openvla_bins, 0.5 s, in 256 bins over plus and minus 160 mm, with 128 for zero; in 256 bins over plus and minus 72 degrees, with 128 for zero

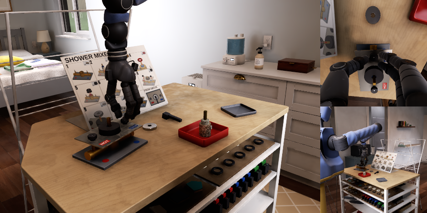R -120 23 902, 6 95 32, 77 16 -62, 25, tips 0 -24 177, 15 23 178, -15 23 178. Camera 420, -4 -94 -33

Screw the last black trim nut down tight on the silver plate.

128 129 127 125 35 95 42 128 128 128 128 128 128 128 128 128
